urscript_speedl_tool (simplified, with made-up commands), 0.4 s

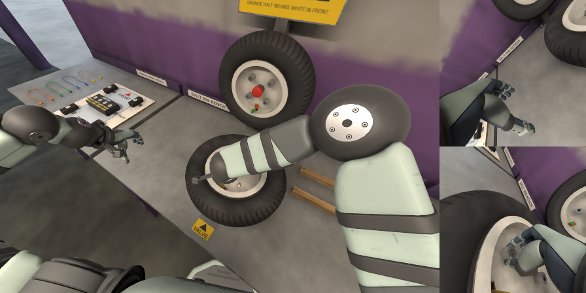R 5 535 324, 1 100 1, -2 -1 100, 6, tips 3 26 103, 15 51 104, 5 38 53, -9 36 47. L -293 438 353, -1 100 0, -22 -1 -98, 70, tips 13 2 105, 18 -81 105, 3 -81 105, -10 -81 102. Base. Camera 636, 0 76 65, 100 0 0

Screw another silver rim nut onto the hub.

right: speedl(in_tool([0.001, 0.000, 0.003, 0.00, 0.00, -0.11]), a=5)
right: rq_move(255)
right: set_thumb([0.004, 0.001, 0.000])
right: set_index([0.001, 0.000, 0.002])
right: set_middle([0.000, 0.000, 0.000])
right: set_ring([0.000, 0.000, 0.000])
left: speedl(in_tool([0.001, 0.000, 0.000, 0.00, 0.00, 0.00]), a=5)
left: rq_move(34)
left: set_thumb([0.000, 0.000, 0.000])
left: set_index([0.000, 0.000, 0.000])
left: set_middle([0.000, 0.000, 0.000])
left: set_ring([0.000, 0.000, 0.000])
set_base([0.000, 0.000, 0.000])
